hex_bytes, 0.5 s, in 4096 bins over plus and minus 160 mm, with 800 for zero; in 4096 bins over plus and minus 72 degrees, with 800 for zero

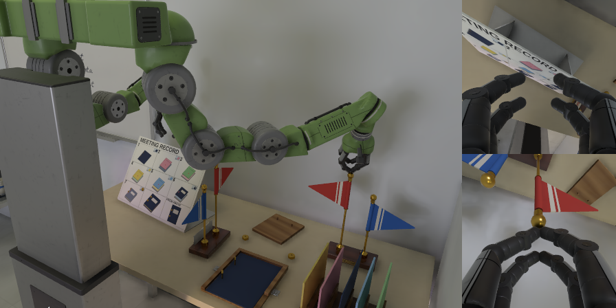R 401 472 1131, 8 87 49, -99 1 14, 0, tips 18 -5 146, 18 8 146, -18 6 147, -18 -6 147. L -242 481 1453, 0 100 0, 99 0 -17, 34, tips 18 25 147, 18 -25 146, -18 -25 146, -18 25 146. Base. Camera 815, 1 36 93, 100 -2 0

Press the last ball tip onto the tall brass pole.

81280682A800800800FFF8008008008008008008007F28088008008008027FA801800800800B9A800800800800800800800800800800800800800800800
